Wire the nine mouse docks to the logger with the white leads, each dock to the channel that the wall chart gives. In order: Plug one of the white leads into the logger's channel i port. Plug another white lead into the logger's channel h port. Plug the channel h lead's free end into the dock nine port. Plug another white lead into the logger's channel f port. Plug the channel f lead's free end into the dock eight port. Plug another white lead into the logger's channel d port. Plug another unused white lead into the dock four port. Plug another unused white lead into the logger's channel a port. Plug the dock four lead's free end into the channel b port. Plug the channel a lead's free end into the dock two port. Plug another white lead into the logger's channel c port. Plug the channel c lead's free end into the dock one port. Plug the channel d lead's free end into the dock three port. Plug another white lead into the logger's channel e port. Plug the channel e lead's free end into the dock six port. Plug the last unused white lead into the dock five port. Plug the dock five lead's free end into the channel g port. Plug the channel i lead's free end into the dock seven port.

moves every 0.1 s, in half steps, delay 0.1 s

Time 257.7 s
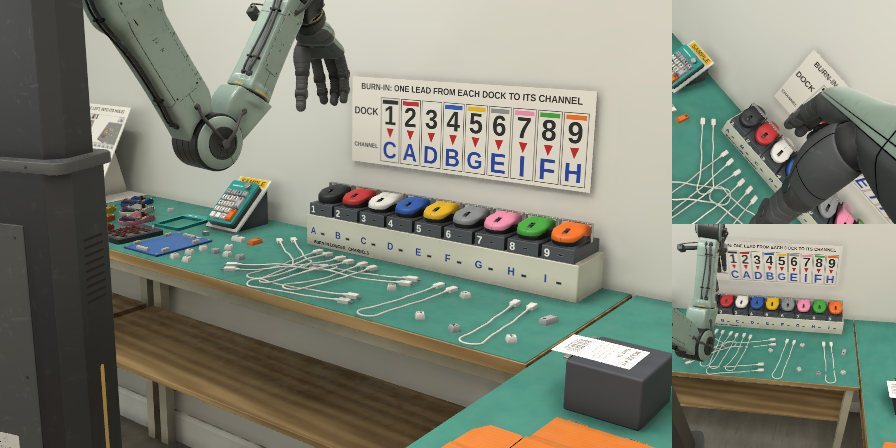C514 R490550699500600500537500593116t519487648i527625649m505626650r484626645e444561634

hold
B500500505
B500500517
B500500532
R496500502 B500500543
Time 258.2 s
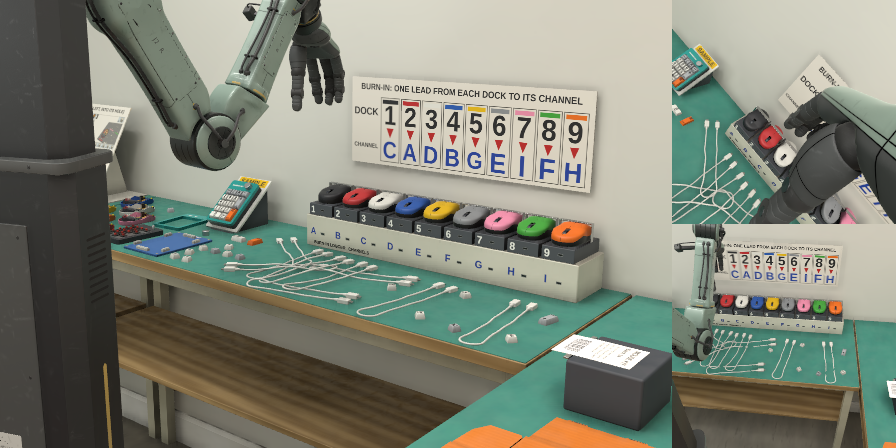C514 R484550703500600500533500594116t519487648i527625649m505626650r484626645e441561636

B500500546
B500500541
B500500529
B501500513
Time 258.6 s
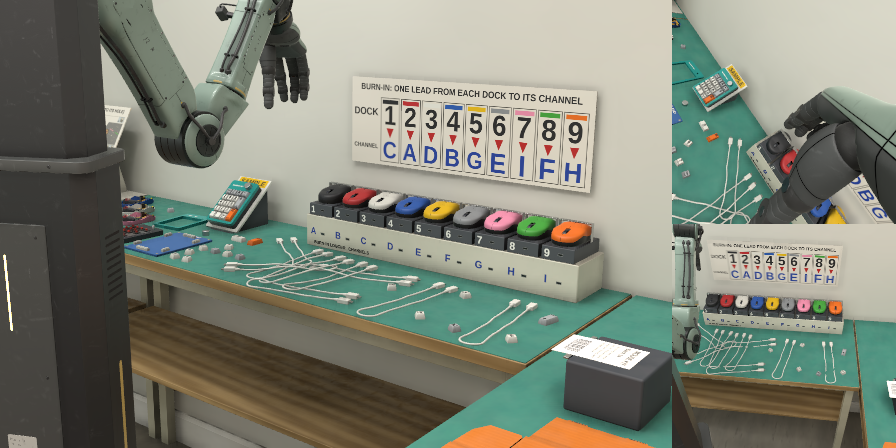C514 R468550713500600500521500598116t519487648i527625649m505626650r484626645e434561641

R504500498 B508500502
B520500499
B533500499
B541500500
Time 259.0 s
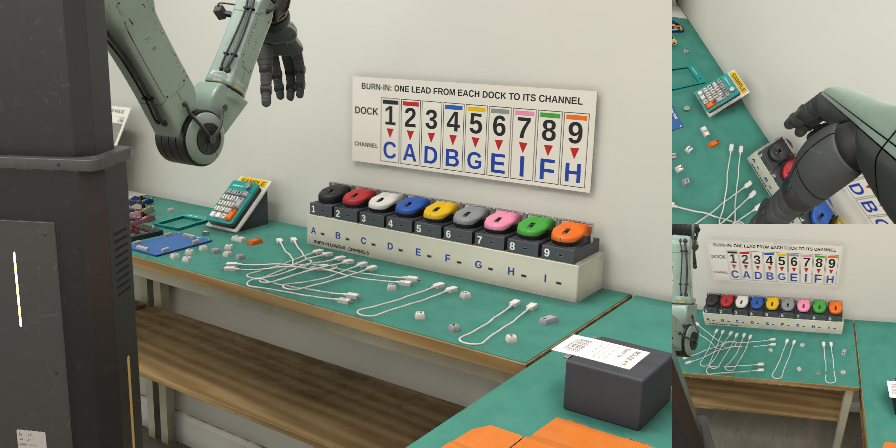C514 R470550720500600501521499598116t519487648i527625649m505626650r484626645e436561649

B542500500
B534500500
B520500499
hold
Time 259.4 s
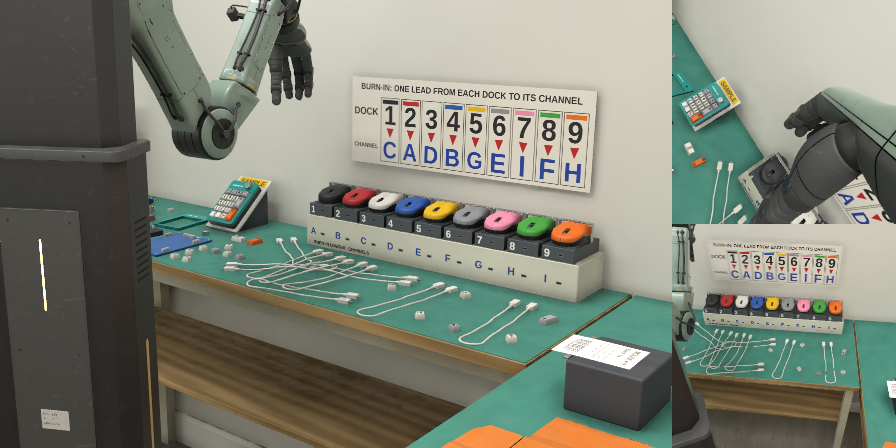C514 R473551736500600499521501598116t519487648i527625649m505626650r484626645e439561664

hold
hold
hold
hold
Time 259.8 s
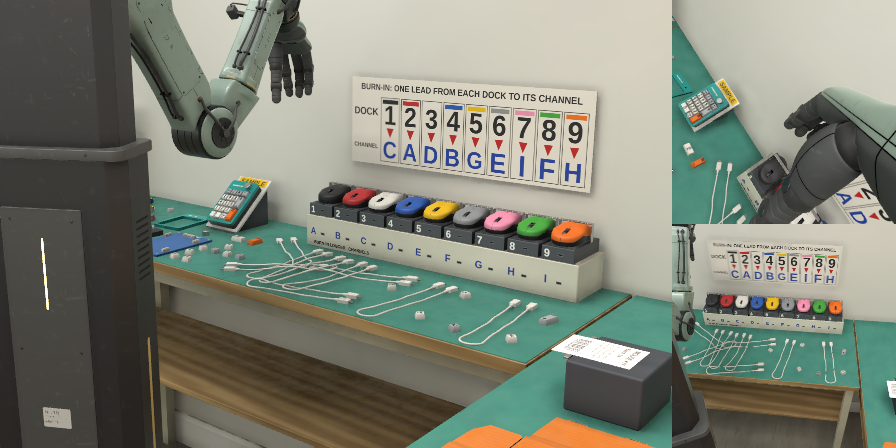C514 R473550735500600500521500598116t519487648i527625649m505626650r484626645e439561663

R500504503
R500514497e500516500
R498530496e500534500
R500542500e500542500
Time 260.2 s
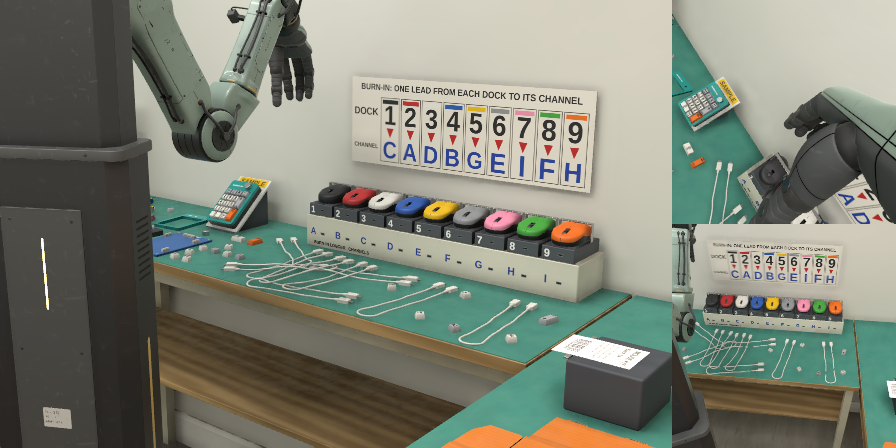C514 R473554735500600500521500598116t519487648i527625649m505626650r484626645e439565663

R500540503e502540501
R502530501e503530503
hold
hold
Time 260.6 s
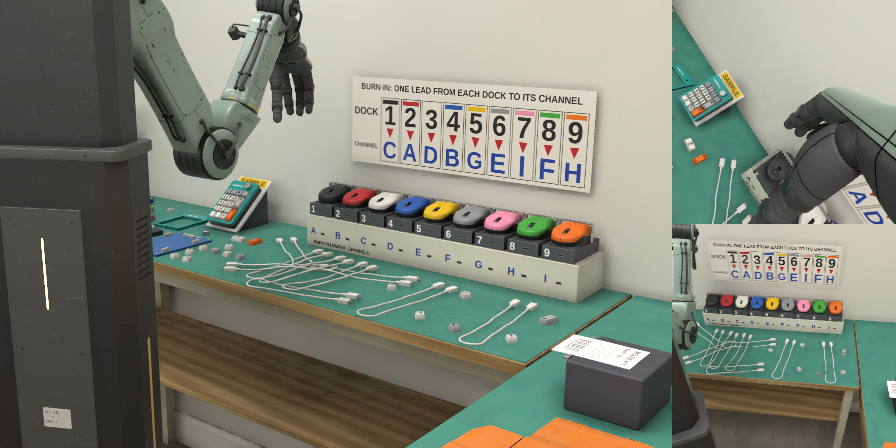C514 R473560735500600500521500598116t519487648i527625649m505626650r484626645e439571663

hold
hold
hold
E499497
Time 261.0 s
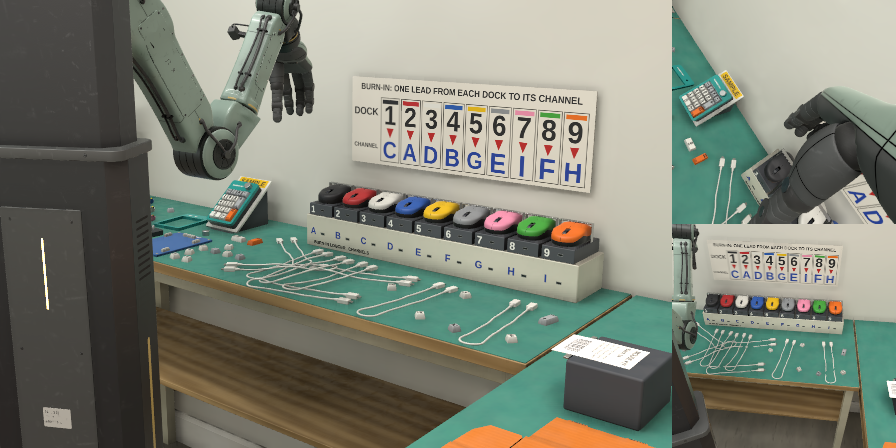C514 R473560735500600500521500598116t519487648i527625649m505626650r484626645e439571663

E492482
E483459
E477444
E479448
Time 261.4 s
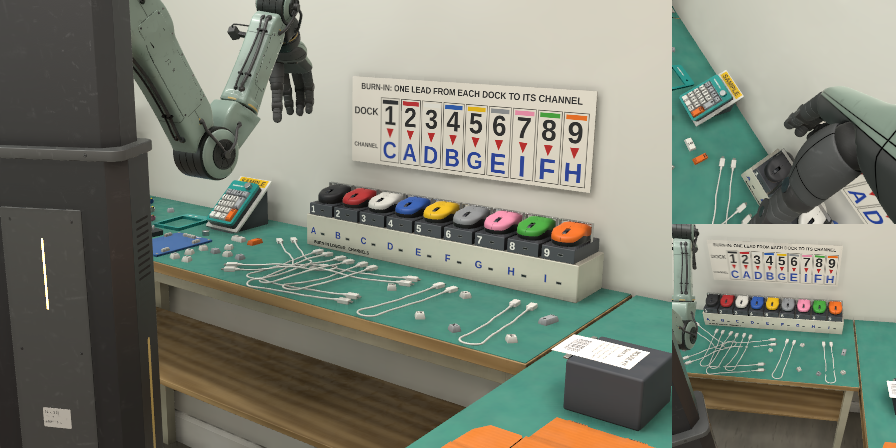C514 R473560735500600500521500598116t519487648i527625649m505626650r484626645e439571663

hold
hold
hold
hold
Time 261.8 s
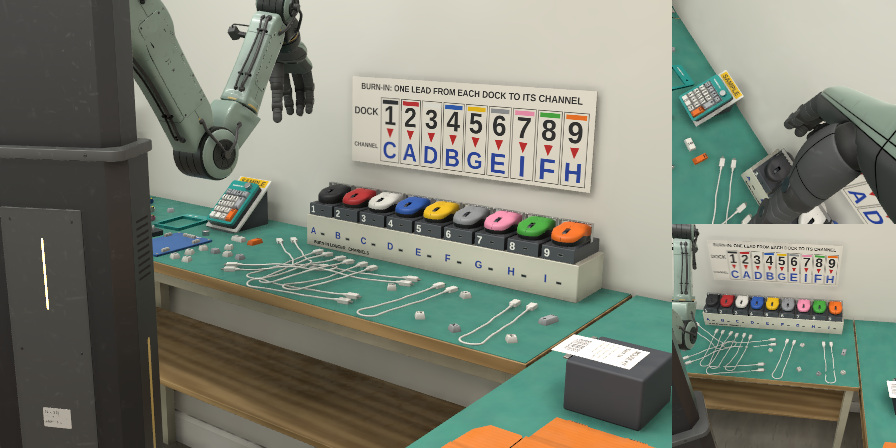C514 R473560735500600500521500598116t519487648i527625649m505626650r484626645e439571663

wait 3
Rm500499500
Ri498500500m500486501r500492501
Ri495500500m500449485r500462497
Ri493500499m502432456r502428468
Rm503446447r502435444
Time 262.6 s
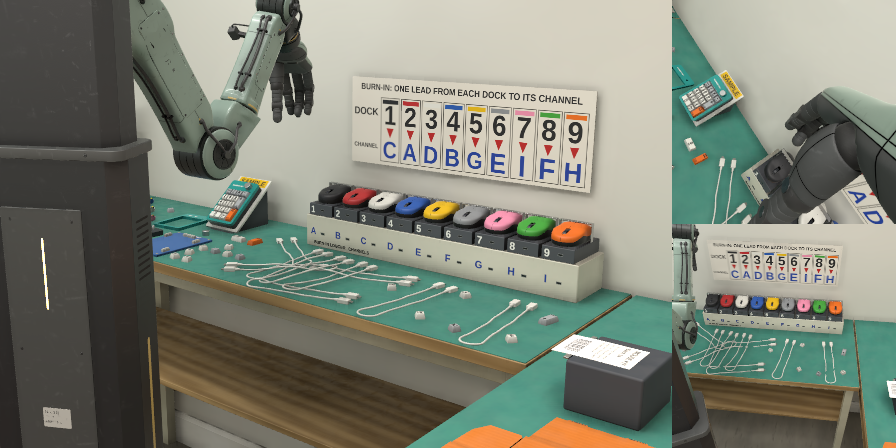C514 R473560735500600500521500598094t519487648i523625649m505576635r483585641e439571663

Rm502476459r504464440
Rr502492463
Rm500498492
Rm500500495
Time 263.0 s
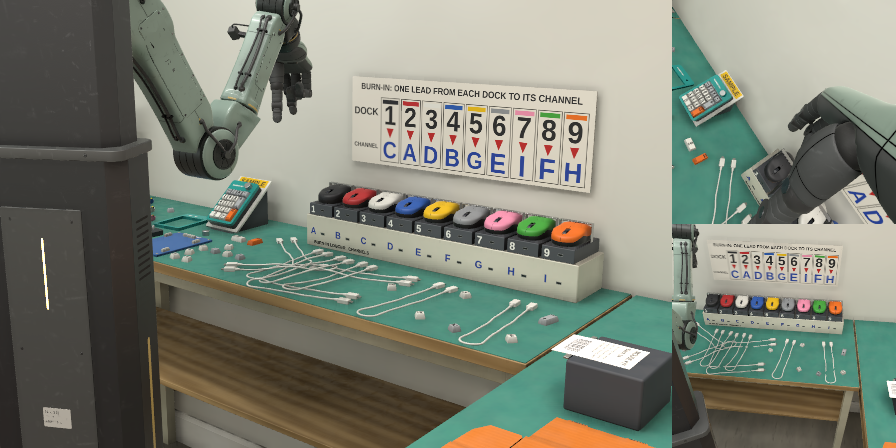C514 R473560735500600500521500598083t520487648i520625648m507552594r487549581e439571663

hold
hold
hold
R503500499500502500500i500498501
R518502498501510503500t500504501i499490502
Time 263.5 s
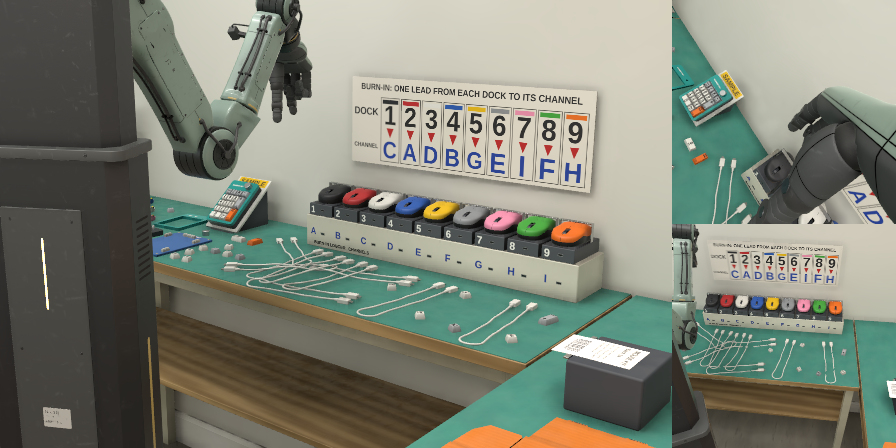C514 R473560735500600500521500598083t520487647i520625648m507552590r487549580e439571663

R537504495501520506500t500507501i499486502
R552508493503528507500t500510501i500485501
R563514491503534509500t500510500i500489499
R566518486503536509500t500511500i500490499
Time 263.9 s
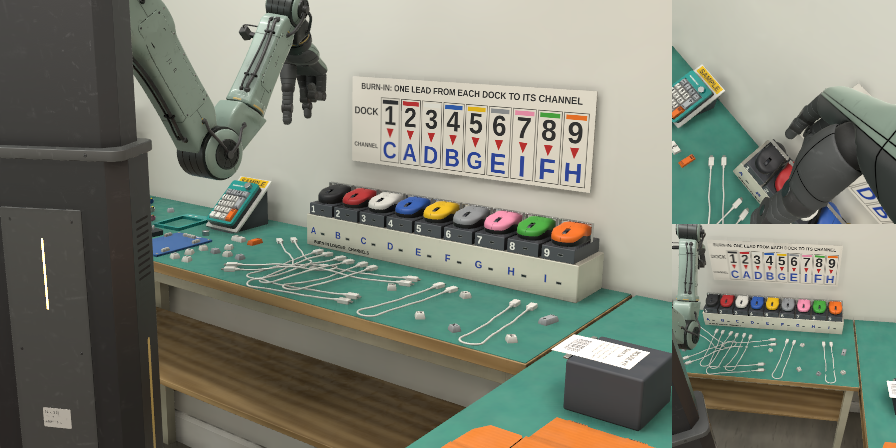C514 R484562734494600502540500591064t520497649i520607650m507552590r487549580e442571662

R569520483505536508500t500511500i500491494
R568520480506536506500t500510500i501490489
R568522475504536505500t500510495i502490484
R569524471504538505500t500511488i502491486
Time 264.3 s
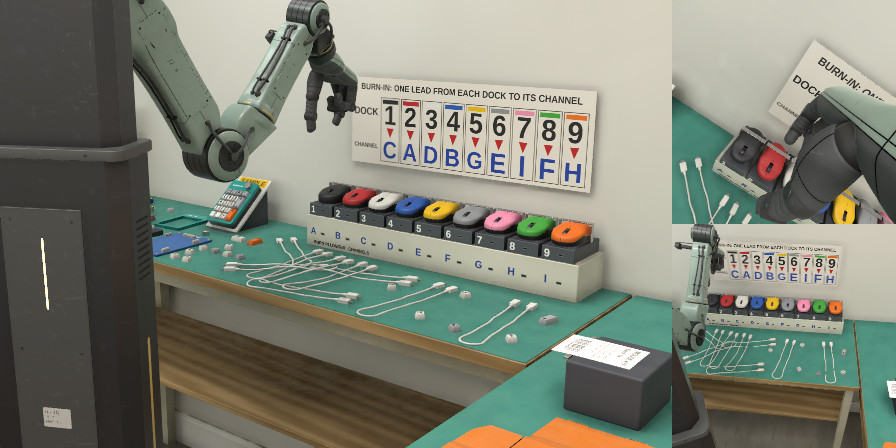C514 R499567729489599508564501577044t520510648i521593639m507552590r487549580e445571658

R570526469504538505500t501510484i502491492
R569528466504536505500t502508484i502491497
R567530463505536503500t501508490i501490499
R568532458505538503500t501509496i501490500
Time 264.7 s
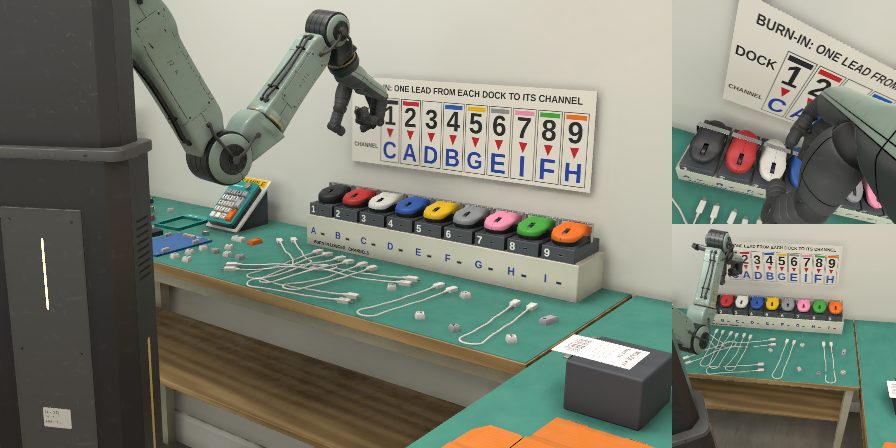C514 R516574721488598515585502553024t522524629i523580630m507552590r487549580e447572653

R567532455505538503500t500510499i500495500
R566534450504536501500i501495500
R565536447504536501500t500506500i500496500
R566538443506538502500t500507500
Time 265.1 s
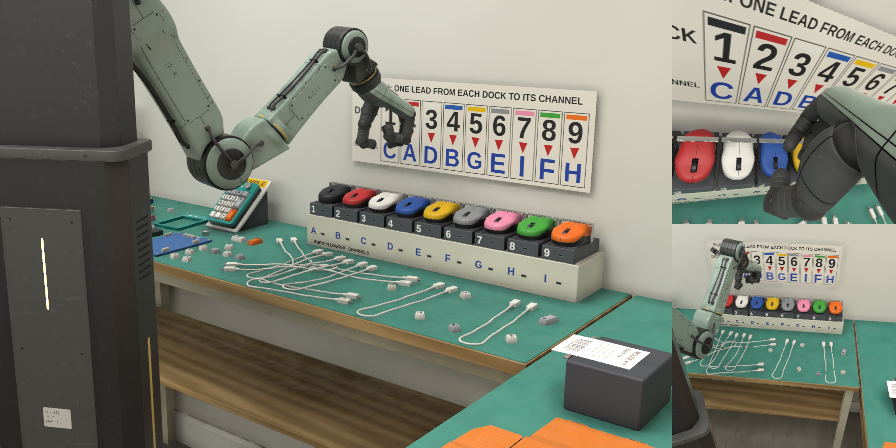C514 R529580712490597522595503531012t522533629i524575631m507552590r487549580e447573648

R565540437506538499500t500502500i500499500
R561542432506538499500t501503498i501493497m500500498r500500498
R559542431506538499500t500498500i500499500m501500500r499500500
R557544427506538499500t500502500r500499500
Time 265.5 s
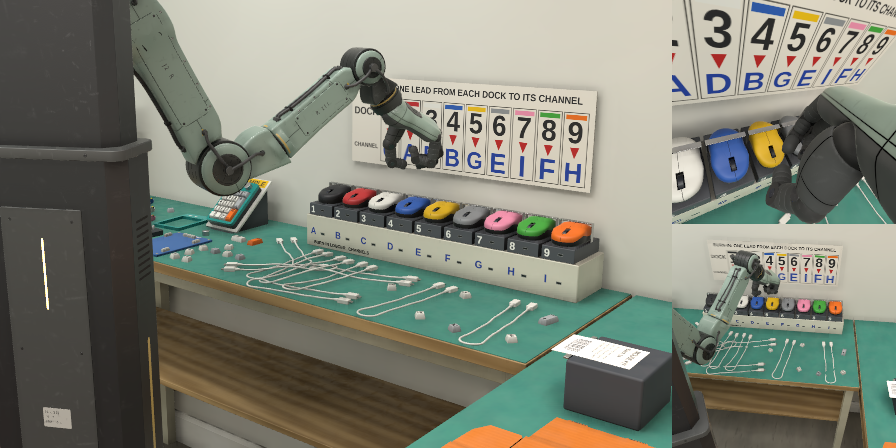C514 R544589698496596528600503503006t522537628i524570629m508552589r487549579e447574643

R556546422505536496500t500501500i500501500m500500501r500500501
R551548418505536496500t501509497i502492496m500500497r500500498
R546550415505538496500t500501500i500501500m499500500r500501500
R542550413505536496500i500501501
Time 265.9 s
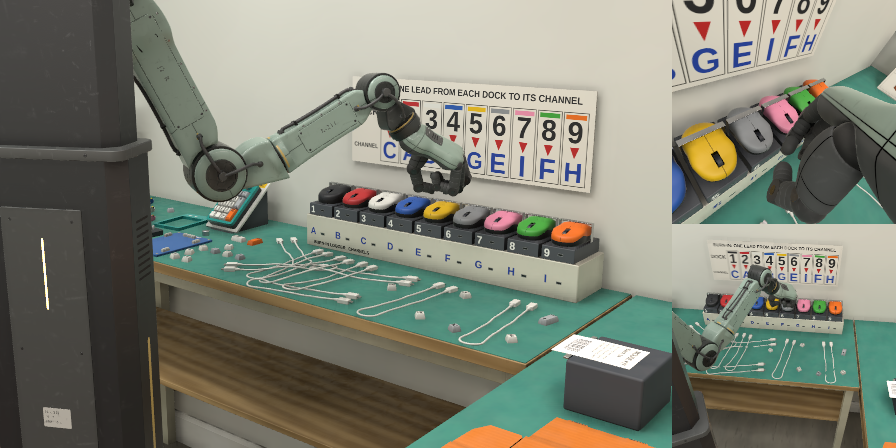C514 R556600680506594533597503476000t523541627i525567628m508552588r486549579e446576637

R539552414505534496500t500499502i499505502m500500502r500500501
R533554412504534493500t500500501
R530554410504534493500
R524552411504532493500
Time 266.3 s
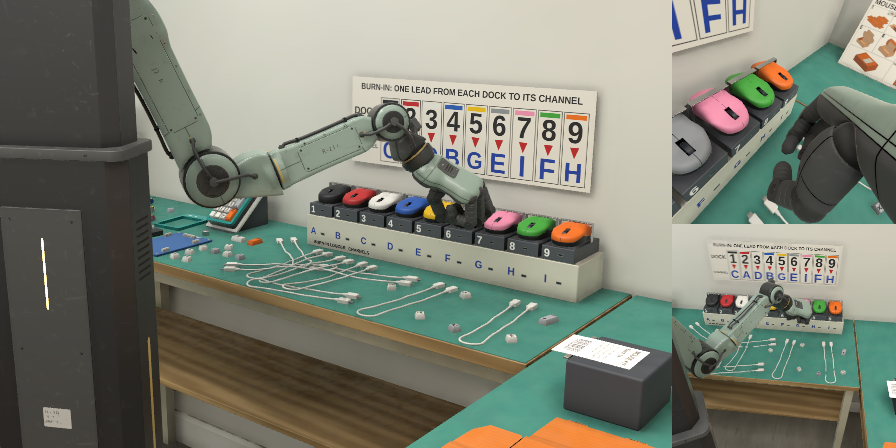C514 R564611660517593534588502452004t523540629i524572630m508552590r486549580e444577632

R519552415504530493500
R513546432503524495500
R507534452502518497500
R503518473499510497500
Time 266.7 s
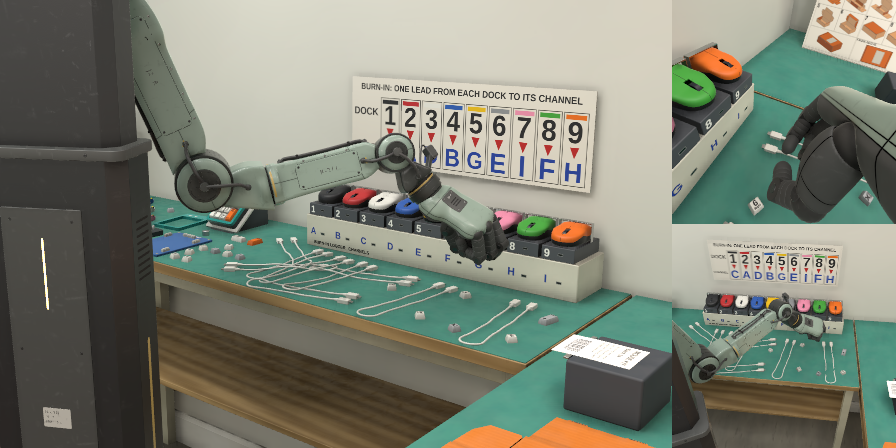C514 R568621645526591533577501436004t523540629i524572630m508552590r486549580e442578629

hold
hold
hold
R500504500
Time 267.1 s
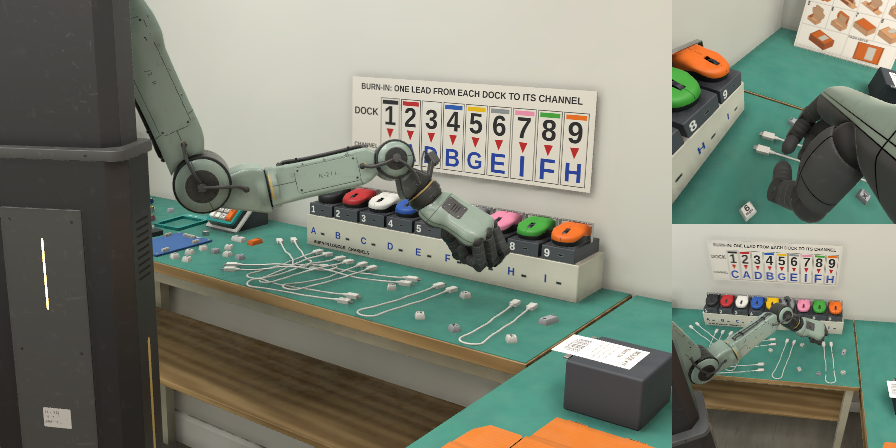C514 R568621644527591533577500436004t523540629i524572630m508552590r486549580e442578629

R500518500e500518500
R500534500e500536500
R500546500e500544500
R500550500e500542500
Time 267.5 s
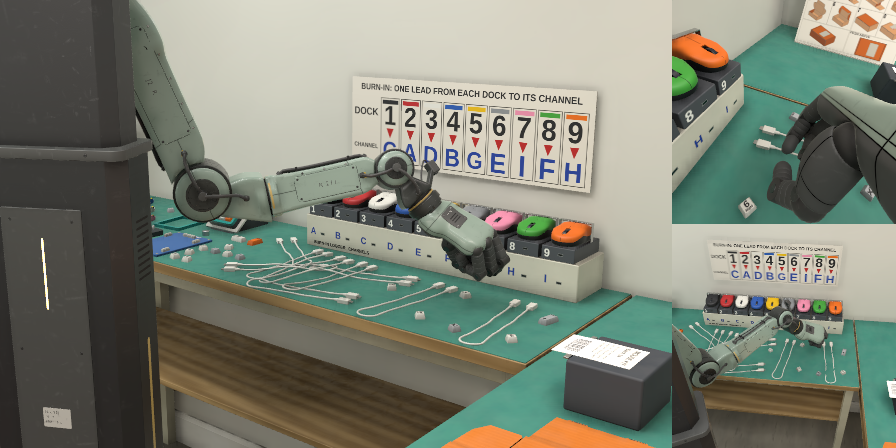C514 R568628644527591532577500436004t523540629i524572630m508552590r486549580e442584629

R500546500e500540500
R500540500e500540500
R500530500e500540500
Re500528500
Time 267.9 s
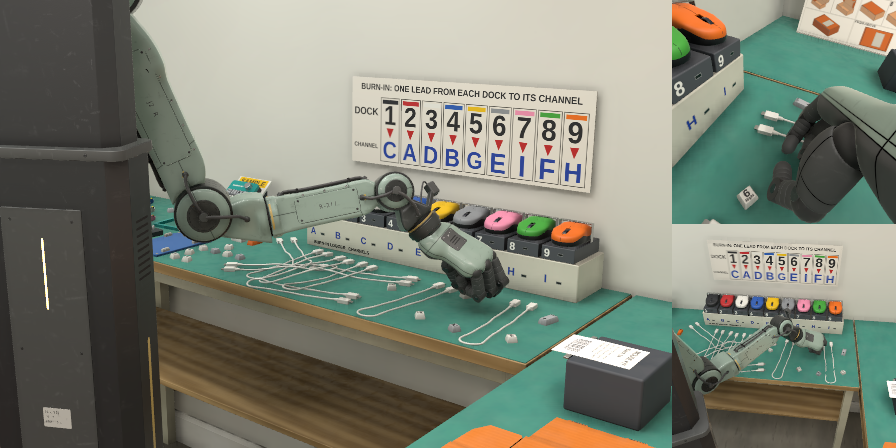C514 R568637644527591532577500436004t523540629i524572630m508552590r486549580e442593629

hold
hold
hold
hold
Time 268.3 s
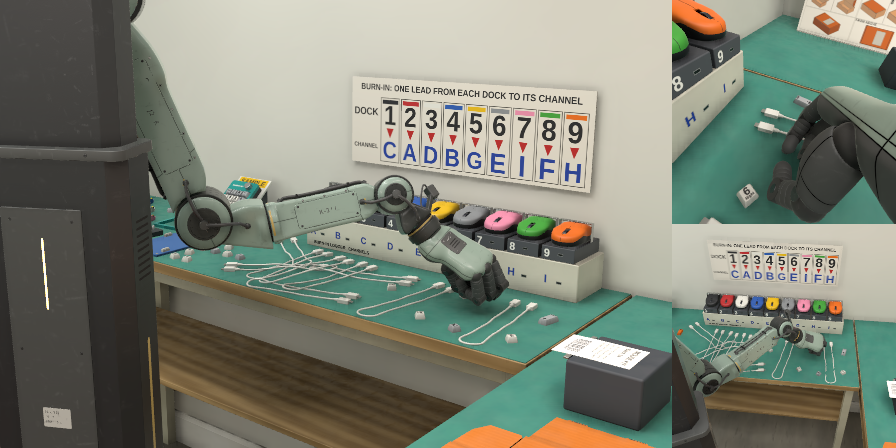C514 R568637644527591532577500436004t523540629i524572630m508552590r486549580e442595629

R524494489498500503500t500499500i500502500
R550486478496500509500
R572478466493500515500
R581476464492500516500
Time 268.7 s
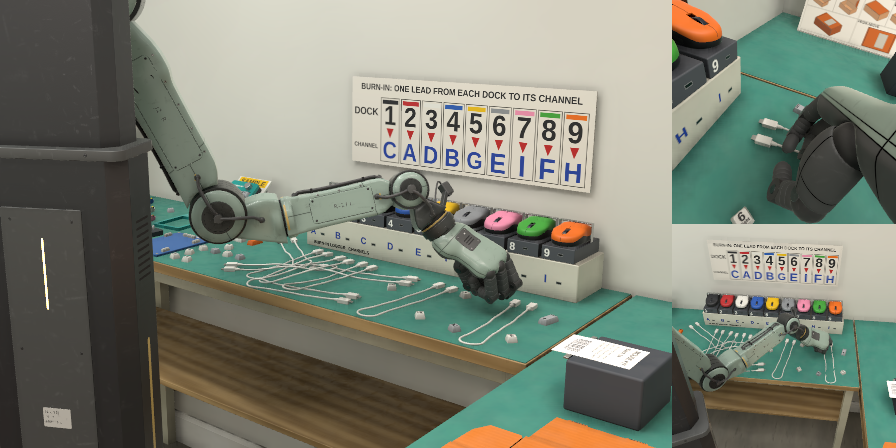C514 R580634639520594529577504436005t523539629i524574630m508552590r486549580e454589629

R568478468494500513500
R549482477495500508500
R525490487
hold
